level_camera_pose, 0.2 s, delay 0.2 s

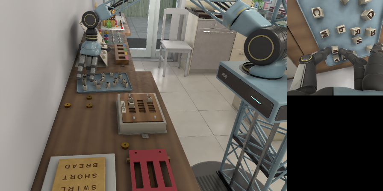R -245 511 1134, -1 99 -12, -7 -12 -99, 23, tips 0 -24 176, 30 119 162, 0 22 178, -30 124 157. Base. Camera 545, 3 48 87, 100 -7 0
R439628534499599488493488401023t500500500i500500500m500500500r500500500 B500500500

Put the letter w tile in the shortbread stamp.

R439627533499599488493488401023i500506494m500499500
